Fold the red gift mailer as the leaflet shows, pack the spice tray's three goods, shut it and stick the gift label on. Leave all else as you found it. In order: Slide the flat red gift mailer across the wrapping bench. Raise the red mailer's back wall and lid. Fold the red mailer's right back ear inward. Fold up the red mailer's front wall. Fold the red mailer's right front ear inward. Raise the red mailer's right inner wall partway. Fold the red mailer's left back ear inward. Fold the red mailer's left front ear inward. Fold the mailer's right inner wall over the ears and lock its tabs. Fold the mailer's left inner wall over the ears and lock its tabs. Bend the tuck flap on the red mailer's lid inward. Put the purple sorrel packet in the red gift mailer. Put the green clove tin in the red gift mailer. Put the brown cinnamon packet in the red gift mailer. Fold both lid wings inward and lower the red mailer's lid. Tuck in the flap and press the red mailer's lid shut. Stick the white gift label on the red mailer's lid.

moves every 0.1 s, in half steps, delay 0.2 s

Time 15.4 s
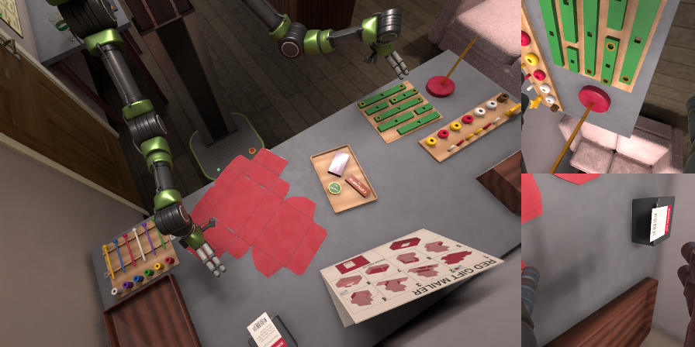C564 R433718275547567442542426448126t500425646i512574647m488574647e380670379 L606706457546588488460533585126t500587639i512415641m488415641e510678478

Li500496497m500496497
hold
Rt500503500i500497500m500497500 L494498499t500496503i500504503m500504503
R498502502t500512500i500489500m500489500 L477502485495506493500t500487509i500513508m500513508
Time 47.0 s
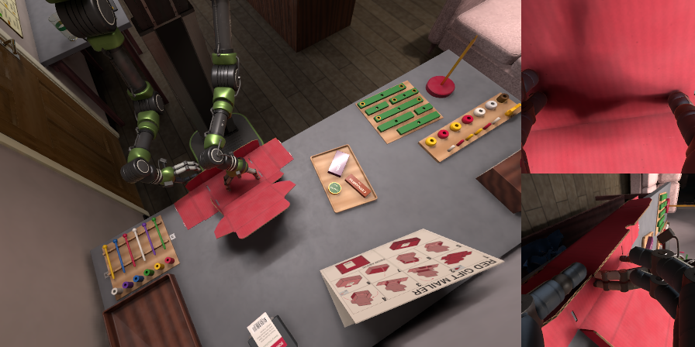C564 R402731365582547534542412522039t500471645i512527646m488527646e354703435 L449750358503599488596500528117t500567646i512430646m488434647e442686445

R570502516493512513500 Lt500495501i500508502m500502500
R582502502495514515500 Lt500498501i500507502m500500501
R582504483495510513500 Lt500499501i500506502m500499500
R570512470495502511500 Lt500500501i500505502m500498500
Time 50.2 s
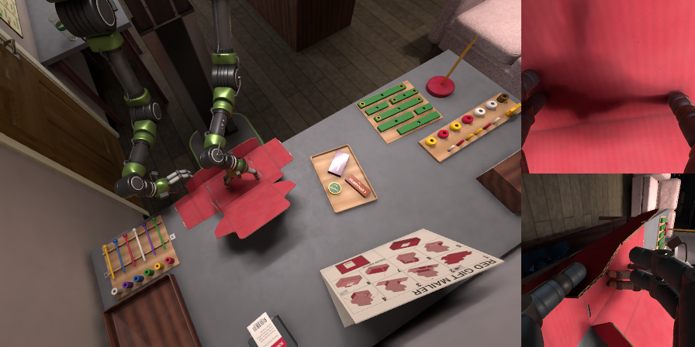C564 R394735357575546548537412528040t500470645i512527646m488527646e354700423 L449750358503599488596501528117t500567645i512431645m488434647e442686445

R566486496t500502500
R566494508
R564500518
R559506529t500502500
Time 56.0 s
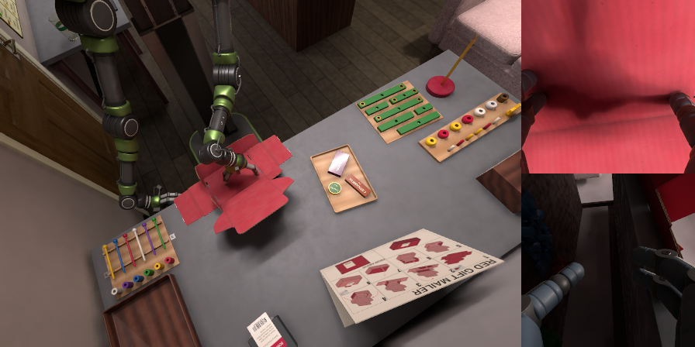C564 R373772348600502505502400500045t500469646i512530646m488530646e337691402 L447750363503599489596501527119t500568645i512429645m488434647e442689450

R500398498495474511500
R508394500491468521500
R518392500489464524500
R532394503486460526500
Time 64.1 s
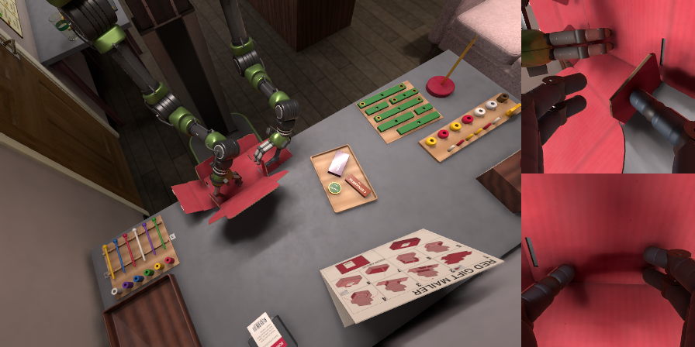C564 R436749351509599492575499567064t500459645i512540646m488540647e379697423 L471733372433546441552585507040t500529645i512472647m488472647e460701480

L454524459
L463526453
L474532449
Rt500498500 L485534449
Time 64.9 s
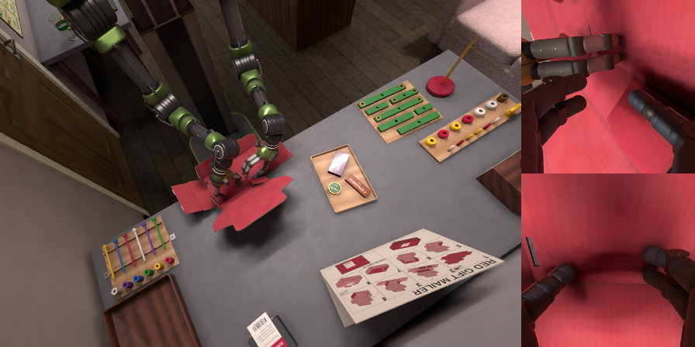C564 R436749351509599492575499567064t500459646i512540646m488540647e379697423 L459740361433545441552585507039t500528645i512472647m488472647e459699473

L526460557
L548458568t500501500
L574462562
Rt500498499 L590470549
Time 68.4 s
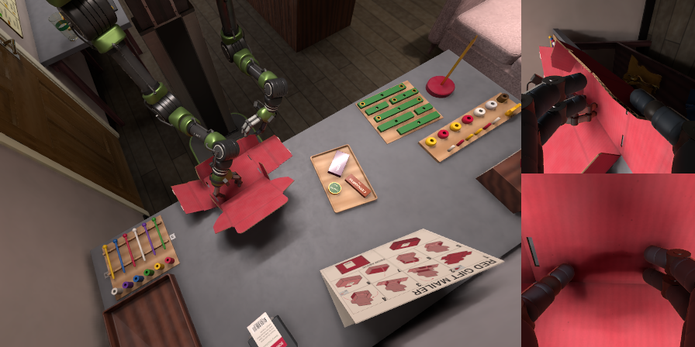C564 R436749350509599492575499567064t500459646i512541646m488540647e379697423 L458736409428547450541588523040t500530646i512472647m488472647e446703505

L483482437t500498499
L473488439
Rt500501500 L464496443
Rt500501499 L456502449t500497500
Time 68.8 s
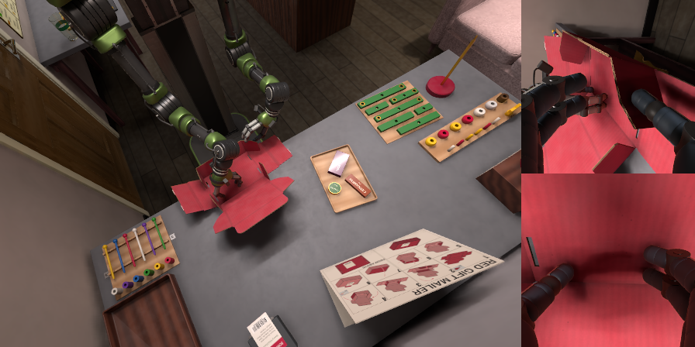C564 R436749350509599492575499567064t500459646i512540646m488540647e379697423 L458732400427547450541588523041t500531646i512472647m488472647e451703498

Ri500500503 L450510458
L444516465
Rt500499500 L442522477
L441528487
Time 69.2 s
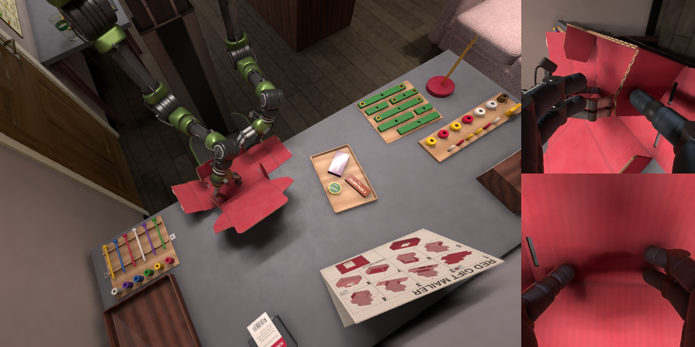C564 R436749350509599492575499567063t500460645i512540646m488540647e379697423 L452732392427547450541588523039t500529645i512472647m488472647e452703493

L443534500
L447534509
L461526510t500501500
L480512506
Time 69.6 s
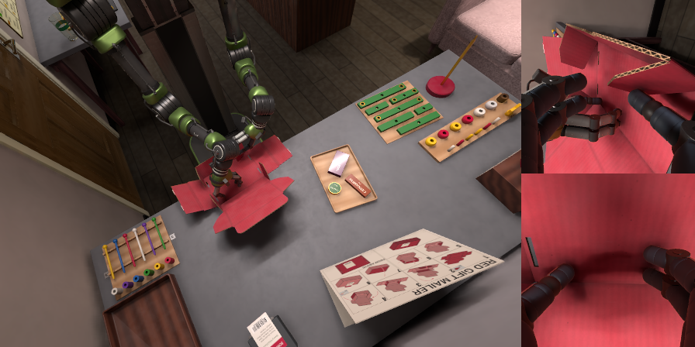C564 R436749350509599492574498567064t500459645i512540646m488540647e379697423 L443735389427547450541588523038t500527645i512472647m488472647e451703494

L513492497
L541474489t500502500
L571462495
Rt500499501 L586462511
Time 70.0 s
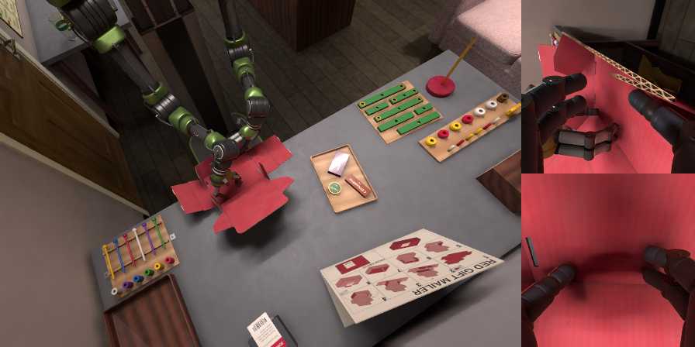C564 R436749350509599492575498567064t500459645i512540646m488540647e379697423 L439738390427547450541588523038t500528645i512472647m488472647e450703497

L593468535
L591474553
L582478555
Rt500499500 L570480544498502500500
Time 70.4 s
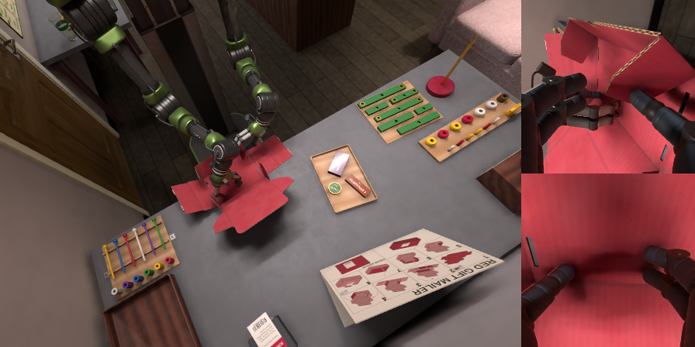C564 R436749350509599492575498567064t500459646i512540647m488540647e379697423 L451732391427547450541588523040t500529645i512472647m488472647e452703494

L549486521487508493500
L529494500475514484500
L513500487466518478500
L504502480460520475500t500504500i500495500m500495500
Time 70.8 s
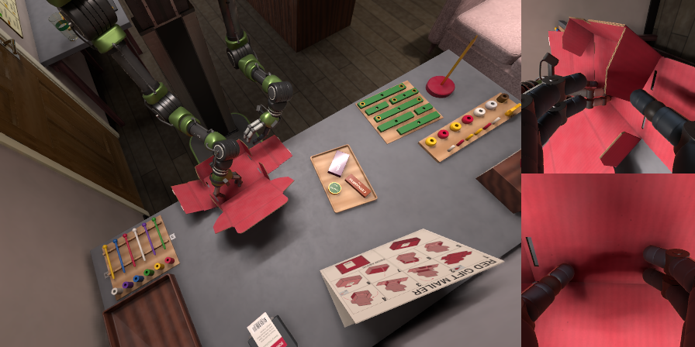C564 R436749350509599492575499567064t500459646i512540647m488540647e379697423 L462729399427547450542588521040t500530645i512472647m488472647e452703495

L501502478459522474500t500512500i500487500m500487500
Ri500501502 L501502478457522474500t500520500i500479500m500479500
L501502478457522474500t500525500i500474500m500474500
Rt500499499 L501504478457522474500t500527500i500473500m500473500
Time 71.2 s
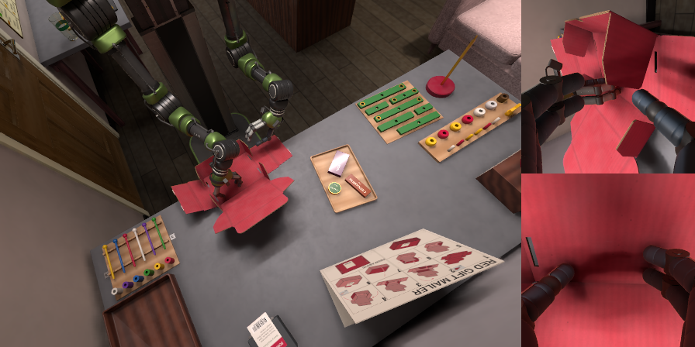C564 R436749350509599492575498567064t500459646i512540647m488540647e379697423 L464729396427546449553585500048t500533645i512468647m488468647e451703497

L501504478457522474500t500524500i500477500m500476500
L501504478457522474500t500525496i500474495m500474495
L501502478457522474500t500528488i500472488m500472488
Rt500501501 L503502478457520474500t500530483i500469483m500470483
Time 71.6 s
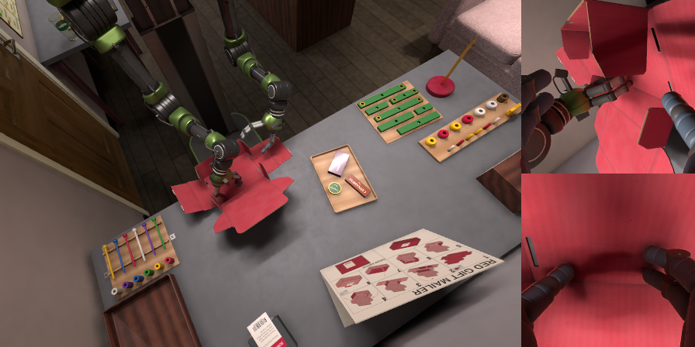C564 R436749350509599492575499567065t500458645i512540646m488540647e379697423 L464729393427544447562574474110t500564646i512437648m488437648e449703500

L503504478457520474500t500523484i500476485m500476485
L503504478457520474500
L501504478457522474500
Rt500501500 L501504476457522474500t500503498
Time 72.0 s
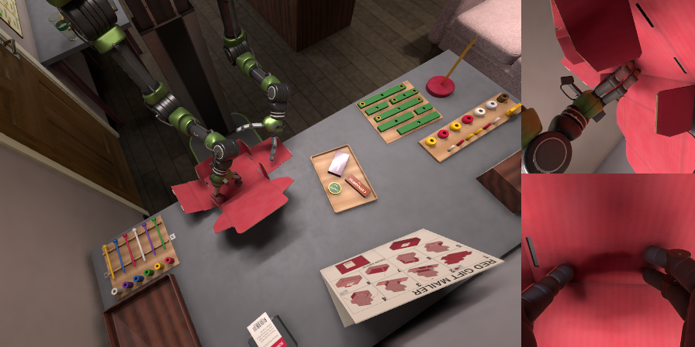C564 R436749350509599492575498567065t500458645i512541646m488540647e379697423 L464729390427541446567556451126t500598631i512403633m488404633e448703501

Ri500500503 L501502476457522474500
L503502476457520474500
L503502478459520474500
L503504478462518477500
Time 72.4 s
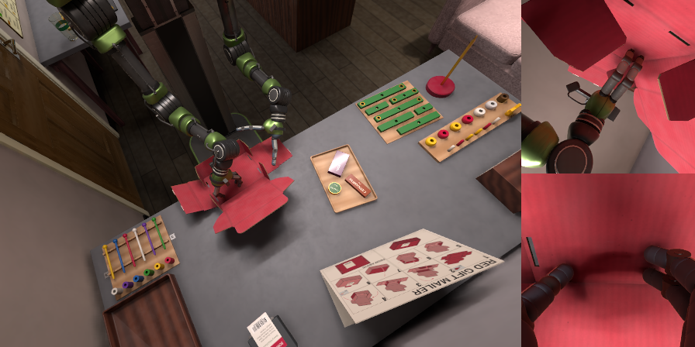C564 R436749350509599492575499567065t500458646i512541646m488540647e379697423 L464730387425539446566533433126t500603627i512398629m488398629e448703501

L503504478473514484500
L503504478484508490500
L502502484
L500502490
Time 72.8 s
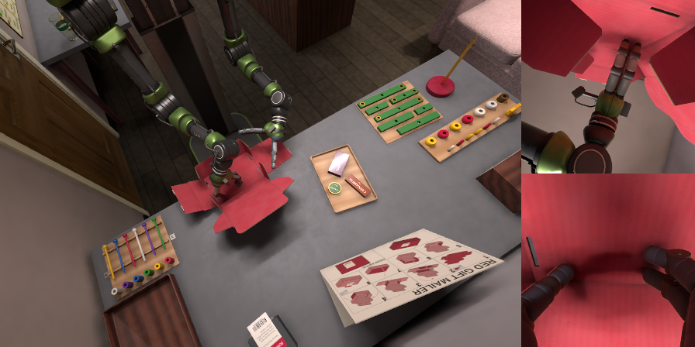C564 R436749350509599492575499567065t500458646i512541646m488540647e379697423 L465730384425537446562511422126t500603627i512398629m488398629e449703500

hold
Rt500502499
hold
hold
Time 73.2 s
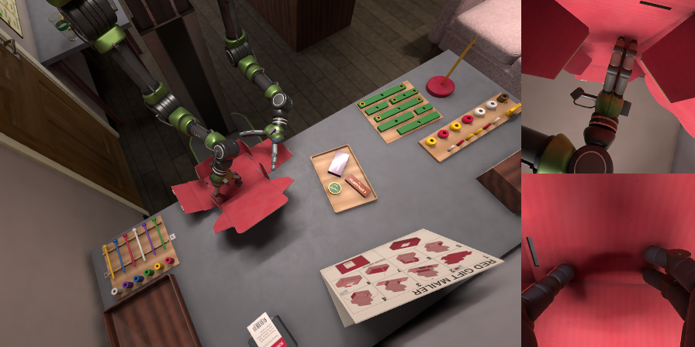C564 R436749350509599492575499567064t500460645i512540646m488540647e379697423 L465730382425537446560507421126t500603627i512398629m488398629e450703498

Rt500499500 L484506488
L470512479498500502500
L456516470
L454518467t500496503i500504503m500504503
L466516476t500497503i500502502m500502502
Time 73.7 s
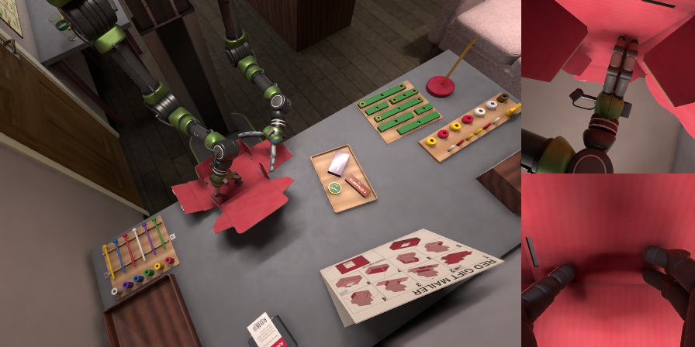C564 R436749350509599492575498567064t500460645i512540646m488540647e379697423 L462731380424536446560507421126t500603627i512398629m488398629e450703498

L483514486t500497502i500503502m500503502
L495508497t500502498i500504502m500504502
L502506502i500508504m500508504
L503502505500498500500t500500499i500498499m500498499
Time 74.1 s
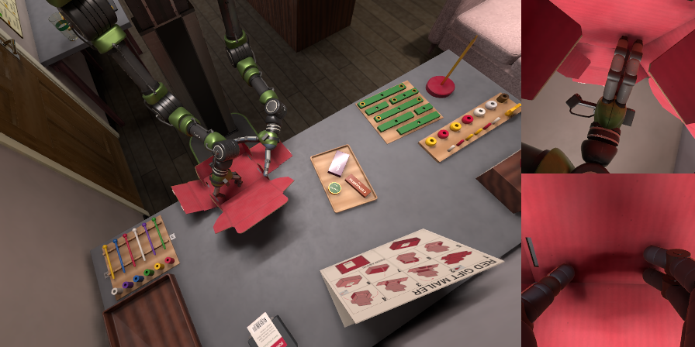C564 R436749350509599492575498567064t500459645i512540646m488540647e379697423 L458733377424536445560506421126t500601629i512401631m488401631e451703497

L505500503t500496503i500498499m500498499
L505500503
Ri500500504 L505498503t500496503i500504502m500504502
L505498505t500496503m500503502
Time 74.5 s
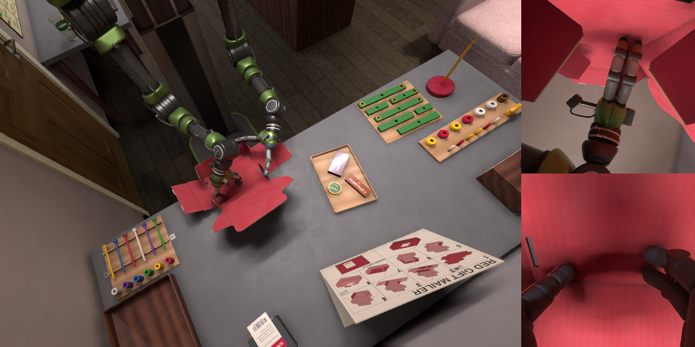C564 R436749350509599492575498567064t500459645i512540646m488540647e379697423 L458733377425536445561505421126t500599629i512402632m488402632e450703498

Lt500496503i500503502m500503502
Ri500500503 L503498503500498500500t500496503i500502502m500503502
L503500503t500496503i500503502
R496526501495502505500 L503500503t500496503m500503502
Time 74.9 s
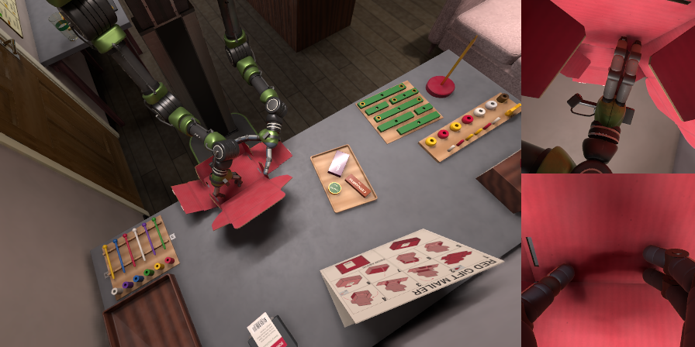C564 R436749350509599492575498567064t500459645i512540647m488540647e379697423 L459733378425536444561505421126t500596632i512405634m488405634e450703498

Ri500500502 L503500503t500496502i500503501m500503501
Lt500496503i500503502m500503502
R496520501 L502500500500498502500t500490505i500509504m500509504
R496492507 L500500498t500489506i500510505m500510505
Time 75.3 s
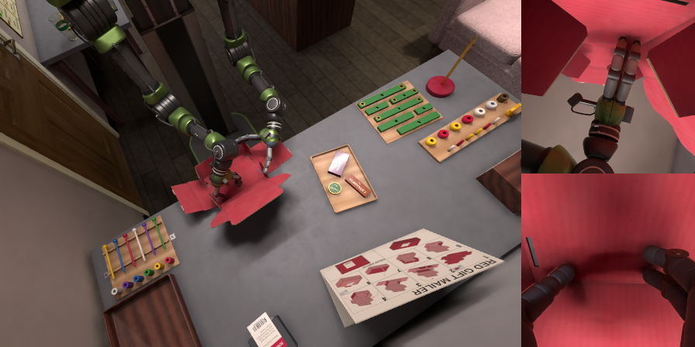C564 R436749350509599493575498567064t500459645i512540647m488540647e379697423 L459732379426536444562505422126t500592635i512409636m488409636e450703499

R495460513t500504500i500496501m500496500 Lt500490506i500509505m500509505
R492440517t500505501i500495500m500495500 L501502496t500491505i500507504m500506504
R490424516i500495499m500495500 Lt500492504i500506503m500505503
R484414519501502496500t500505500i500494499m500495500 Lt500490504i500508504m500507503
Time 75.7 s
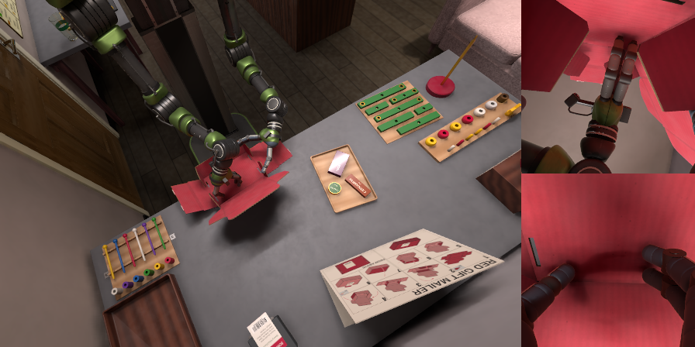C564 R435747351508599492575499566061t500461645i512538648m488539647e379697423 L460732378426535443562505422126t500582640i512418641m488418641e449703500

R478406518504502491500t500505500i500495499m500495500 L498504502t500485506i500514507m500514506
R469400518511504478500t500502499i500498499m500499499 Lt500481507i500519507m500518507
R457400519516504467500t500507499i500494499m500494499 L498506498t500477506i500521506m500520506
R439412525517504459500t500503500i500497500m500498500 L498506500502498502500t500481503i500517503m500515503
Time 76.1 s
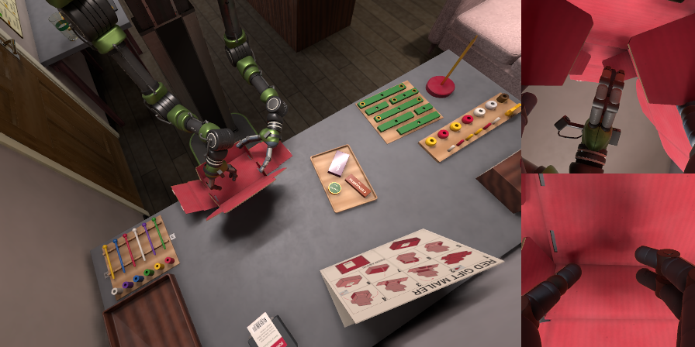C564 R433734354510599492575498566049t500467646i512532647m488533647e377698425 L460732378426535443562505422126t500571645i512427646m488429646e449703499

R420428529517504452500t500508499i500494499m500494500 L498506500m500510501
R406450535517504452500t500498501i500501501m500500501 Lt500492499i500508500m500507499
R398464537519506451500i500502500 L498504502499498504500t500494499i500507500m500506499
R394476536521508453500 L498504502t500494498i500507499m500506499
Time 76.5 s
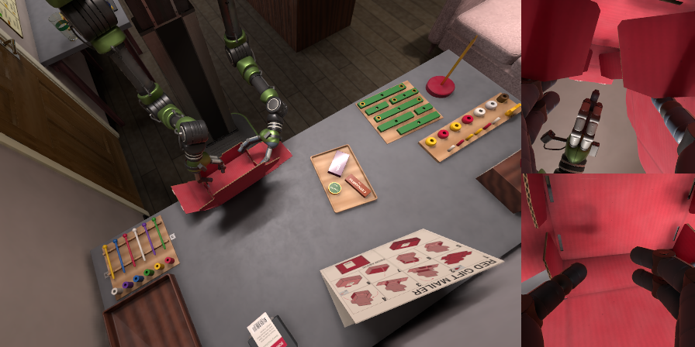C564 R425721357531595500574476563039t500473645i512528646m488529646e370700427 L460732378426535442563505422087t500551650i512445650m488446650e450703499

R392480535523508454500t500498500m500501500 L498504500499498504500t500492498i500508499m500507499
R392486533524510454500 L498504500499498504500t500491497i500509498m500508498
R393494532524510456500 L498504500499498504500t500489497i500511498m500510498
R394510524528510457500 L498504502499498504500t500485496i500516497m500515497
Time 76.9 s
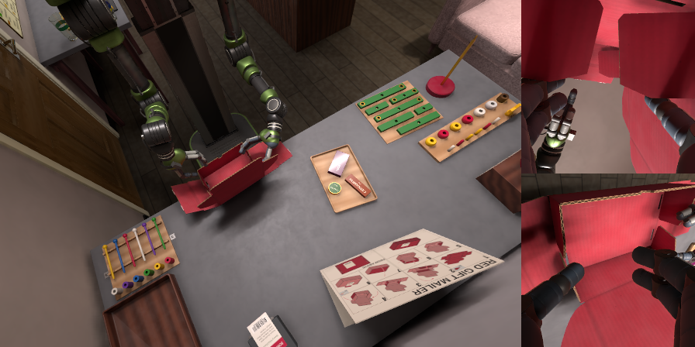C564 R409717363554584508567452556044t500469646i512530646m488530647e359702435 L460733378426533442563506423072t500543647i512453649m488454649e449703500

R400526515529510459500 L498504502499496504500t500483496i500518497m500517497
R420536503529508463500 Lt500484496i500518497m500517497
R440540495527506471500 L498504502499498504500t500491499i500510499m500509499
R455542490524504475500 L498502502499498504500t500500501i500502500m500501500
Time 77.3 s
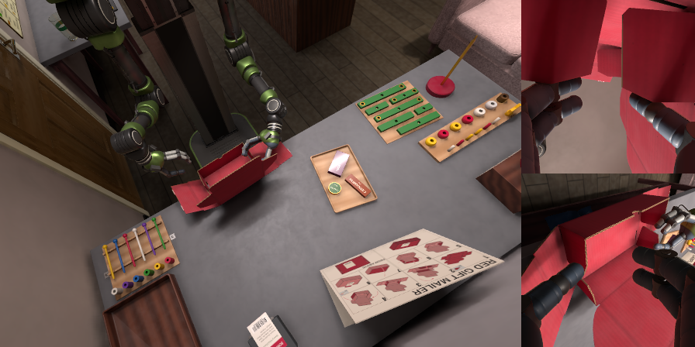C564 R393718366572568516556430544045t500468646i512530646m488530647e354703443 L460733378426531441564507424038t500526643i512470645m488471645e449703500

R462542487521502478500 Lt500505502i500497501m500497501
R464544488521502478500 L500502502499498504500t500506502m500496501
R466544488519502480500 Lt500507502i500496501m500496501
R466544488519504480500 L500504502499498504500t500507502i500496501m500496501
